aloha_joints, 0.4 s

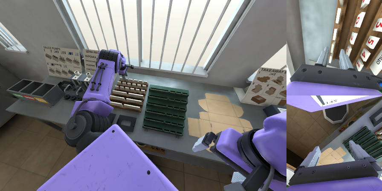R joints 128 40 96 131 95 114 -124, 258 -75 381, 0 0 -100, 0 100 0, 94. L joints 110 37 -25 51 34 -54 81, 514 673 85, 16 9 -98, -85 -49 -19, 37. Torso joints 785. Base. Head 43 51. Camera 106 52 695, 46 43 -78, 68 -73 0
[1.925, 0.649, -0.438, 0.892, 0.591, -0.941, 1.406, 0.39, 2.238, 0.696, 1.678, 2.282, 1.656, 1.985, -2.160, 1.00, 0.785, 0.000, 0.000, 0.000, 0.753, 0.892]

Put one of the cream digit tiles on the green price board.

[1.833, 0.665, -0.394, 0.814, 0.608, -0.946, 1.420, 0.39, 2.238, 0.695, 1.678, 2.281, 1.656, 1.985, -2.160, 1.00, 0.785, 0.000, 0.000, 0.000, 0.753, 0.892]
